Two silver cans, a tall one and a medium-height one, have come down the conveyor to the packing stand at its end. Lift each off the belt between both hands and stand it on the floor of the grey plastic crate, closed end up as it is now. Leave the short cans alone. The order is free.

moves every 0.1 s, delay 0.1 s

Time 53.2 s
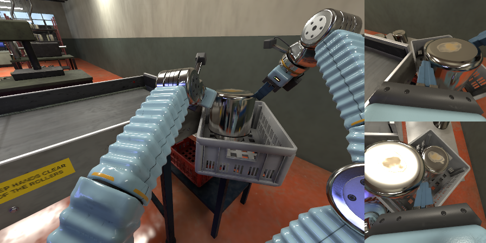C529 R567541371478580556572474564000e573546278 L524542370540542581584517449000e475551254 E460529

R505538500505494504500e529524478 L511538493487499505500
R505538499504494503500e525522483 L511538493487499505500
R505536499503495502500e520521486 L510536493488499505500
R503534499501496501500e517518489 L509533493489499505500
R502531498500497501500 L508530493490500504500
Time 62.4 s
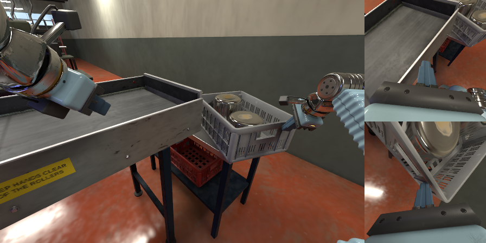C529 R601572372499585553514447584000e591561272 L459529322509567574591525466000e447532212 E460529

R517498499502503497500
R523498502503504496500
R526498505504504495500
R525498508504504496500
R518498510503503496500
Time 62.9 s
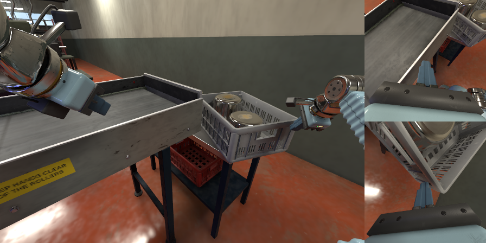C529 R612572373507582557515443580000e591562272 L459529322509567574591525466000e447532212 E460529

R512498511502501497500
R509498512502499496500
R510498515502497496500e503505514
R511498520503495494500e504506518
R511498526503494493500e503506522
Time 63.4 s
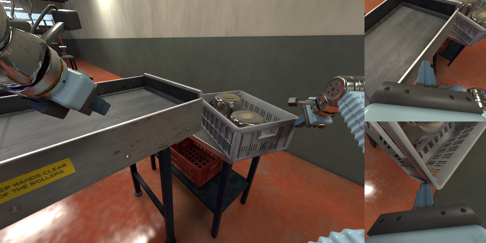C529 R618572379510580559511440579000e591562276 L459529322509567574591525466000e447532212 E460529

R510498531504493491500e502506524
R508497534504492490500
R504497536505492490500
R499497536505493490500
R494497536505494490500
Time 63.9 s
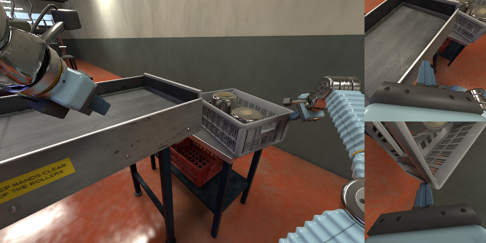C529 R622571396515573566490434575000e592565290 L459529322508567574591526466000e447532212 E460529

R490497533504495491500
R488497528504496493500
R488498523503496494500
R490498516502497496500
R492498510502498497500
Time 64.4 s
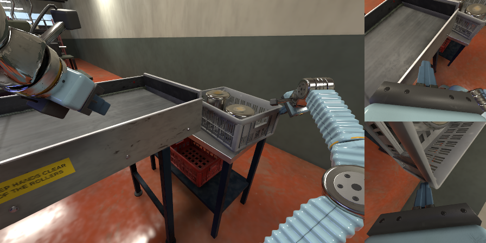C529 R618571408519568571478433571000e590565296 L459529322508567574591525466000e447532212 E460529

R496498502
R499498496
R501498495
hold
R500499498
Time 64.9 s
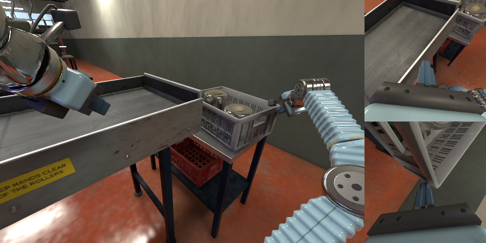C529 R618571409519567572476432569000e590565296 L459529322509567574591525466000e447532211 E460529

hold
hold
Le505500501
Le512500501
Le518500500
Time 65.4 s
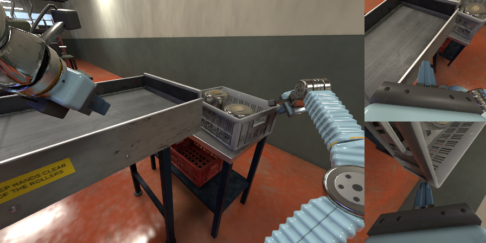C529 R618571409519567572477432569000e590565296 L459529322509567574591525466000e447532211 E460529

Le521500501
Le522501501
Le523502503
Le525502504
Le526503506
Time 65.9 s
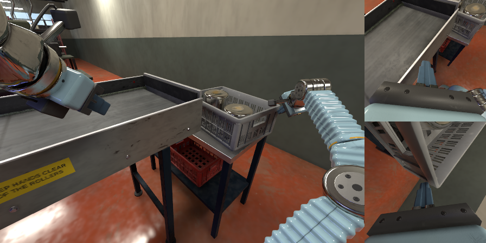C529 R618571409519567572476432569000e590565296 L459529322509567574591525466000e459533212 E460529

Le527504508
Le527506510
Le527507512
Le526508514
R500498497500500500540 L500499499500500500540e525508515
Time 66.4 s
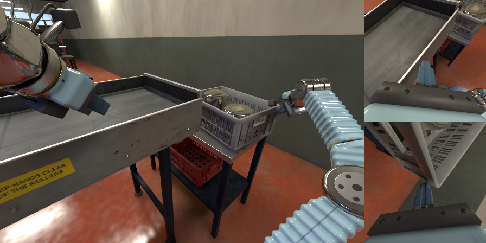C529 R618571409519567572477432569000e590565296 L459529322509567574591525466000e472536216 E460529

R505497488500500501540e506503492 L499499498500500500540e517506511
R510495475500501502540e509503481 L498499496500499499540
R510490463501502504540 L496499490500498498540
R504484458501503507540 L495498483500496498540
R498479455501505510529 L492498477500495497531
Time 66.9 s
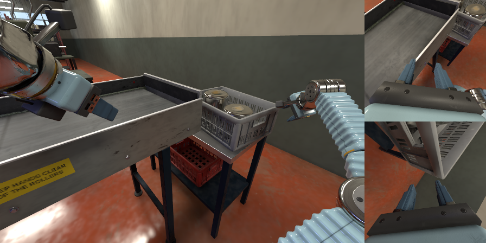C529 R621569399518567572480431569058e592566289 L458529320508567574592524468056e476537217 E460529

R493476456500506512500 L491498473500493497500
R488474458500507513500 L489499472499493496500
R485474462500507513500e495493479 L490499471499493497500
R484475467500507512500 L490500473499493497500
R484477473500506511500 L491499476500494497500e512505488
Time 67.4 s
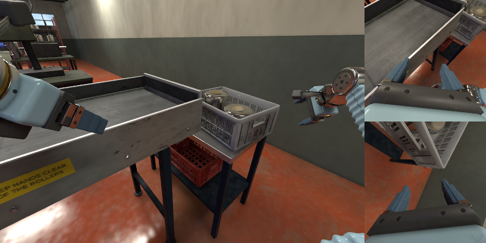C529 R616558379512569571501428570080e591562275 L453529308504567574596519478080e478537207 E460529

R486481479500505510500 L493499480500495497500e513505494
R487485484500504508500 L494499484500496498500e512505498
R492490490 L496499490
R496495496499501502500
hold
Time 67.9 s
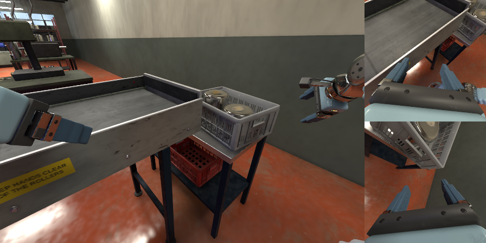C529 R611551371508571570515429569080e588559270 L451529300501567574598515485080e483539203 E460529

hold
hold
R499498499
hold
hold
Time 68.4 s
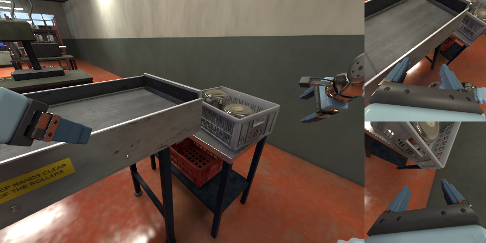C529 R611551371508571570516430569080e588559270 L451529300501567574598516485080e483539203 E460529

hold
hold
hold
hold
hold
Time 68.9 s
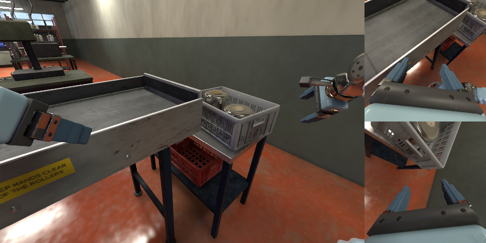C529 R611551371508571570516430569080e588559270 L451529300501567574598516485080e483539203 E460529

done
